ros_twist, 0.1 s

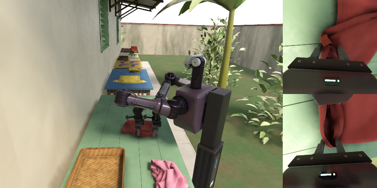R 313 85 834, 13 -4 -99, 65 -75 12, 36. L 414 158 834, 5 -12 -99, 65 -75 12, 55. Base. Camera -451 1049 1625, 65 -68 -35, -72 -70 3

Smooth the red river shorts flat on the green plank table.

right_twist: {linear: {x: -0.008, y: 0.007, z: 0.000}, angular: {x: 0.12, y: 0.05, z: 0.00}}
right_gripper: {position: 0.068}
left_twist: {linear: {x: -0.005, y: 0.008, z: 0.001}, angular: {x: 0.07, y: 0.09, z: 0.00}}
left_gripper: {position: 0.071}
cmd_vel: {linear: {x: 0.000, y: 0.000}, angular: {z: 0.00}}
